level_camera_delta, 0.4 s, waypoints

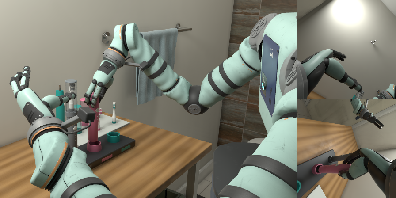R -132 312 941, -31 94 12, -38 0 -93, 21, tips 12 22 104, 17 55 106, 3 56 105. L -184 190 666, 13 -17 98, 90 44 -4, 81, tips 13 10 103, 18 -89 104, 3 -89 105. Camera 482, 1 30 95, 100 -5 0

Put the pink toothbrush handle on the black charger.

R500503501499502497486t501514496i500490497m500496498 L501500500500500500500
